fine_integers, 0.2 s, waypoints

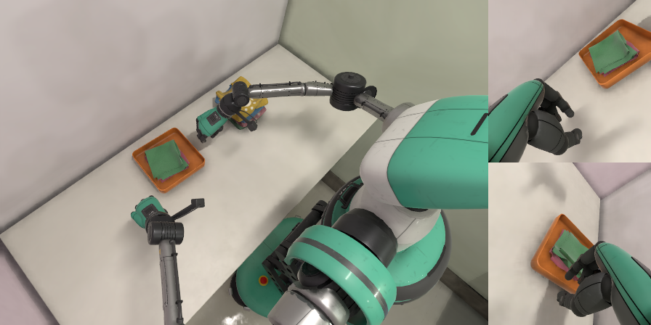R 573 35 115, 20 -3 -98, 15 99 0, 10, tips 15 29 125, 15 64 126, 6 43 74, -10 40 66, -22 39 60. L 451 343 160, 3 -1 -100, -100 9 -3, 10, tips 15 -29 124, 15 -65 125, 7 -43 74, -10 -40 66, -22 -39 60. Base. Camera 158 403 992, 26 -39 -88, -72 -69 10
57313,3464,11455,2244,29300,-211,967,1520,2915,12470,1515,6426,12567,623,4338,7429,-985,4018,6591,-2163,3904,5964,45088,34323,15979,-21120,23061,-418,988,1516,-2906,12429,1502,-6471,12536,672,-4317,7409,-997,-4032,6623,-2155,-3940,5960,0,0,0

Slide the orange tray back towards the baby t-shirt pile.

58446,4682,10720,1856,29241,-163,979,1528,2899,12473,1528,6442,12570,616,4347,7449,-1019,4024,6651,-2134,3907,5999,45081,34317,15979,-21122,23065,-425,990,1507,-2867,12390,1492,-6476,12575,665,-4329,7374,-999,-4033,6623,-2131,-3942,5973,1,-1,0
